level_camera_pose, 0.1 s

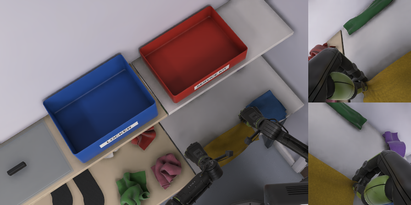R 231 1907 657, -8 99 14, -53 -16 83, 0, tips 17 45 121, 22 59 126, 5 55 125, -12 52 121, -27 53 110. L 6 1905 511, -9 99 13, 54 16 -83, 0, tips 15 -42 125, 21 -53 127, 3 -49 125, -13 -47 122, -28 -49 109. Base. Camera 1932, -9 92 37, 100 10 0
R558977414492599514447484583000t500500500i500500500m500500500r500500500l500500500 L502976378491599513554516417000t500500500i500500500m500500500r500500500l500500500 B500500500

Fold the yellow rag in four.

R555977419497600505446494584000t501518491i498484493m500493497 L499977382496600505555506416000t504469485i498520492m501508495
